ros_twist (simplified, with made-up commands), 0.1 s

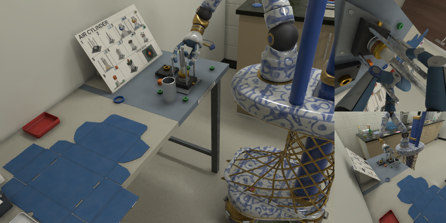R 435 119 925, -3 78 -62, -1 62 78, 60, tips 0 29 102, 38 21 146, -37 21 147. Base. Camera -215 1106 1580, 49 -62 -61, -82 -56 -10

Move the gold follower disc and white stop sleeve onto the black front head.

twist: {linear: {x: 0.001, y: 0.005, z: -0.130}, angular: {x: 0.00, y: 0.00, z: 0.00}}
gripper: {position: 0.061}
thumb: {thumb_x: 0.000, thumb_y: 0.000, thumb_z: 0.000}
index: {index_x: 0.000, index_y: 0.000, index_z: 0.000}
middle: {middle_x: 0.000, middle_y: 0.000, middle_z: 0.000}
cmd_vel: {linear: {x: 0.000, y: 0.000}, angular: {z: 0.00}}
